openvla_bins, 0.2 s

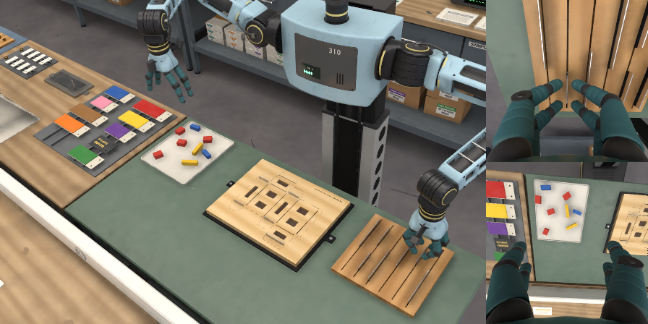R -219 -216 1488, 11 73 68, 81 34 -49, 112, tips 19 -66 131, 19 66 131, -19 66 131, -19 -66 131. L 459 219 1269, 10 73 68, -76 -39 53, 12, tips 18 14 131, 19 -14 131, -19 -14 131, -19 14 131. Base. Camera 1124, -10 -73 -68

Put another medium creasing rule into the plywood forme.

128 128 128 128 128 128 255 128 128 128 128 128 128 128 128 128 128 128 128 130 135 135 128 128 128 28 128 128 128 128 128 128 128 128 128 128 128 128 128 128 128
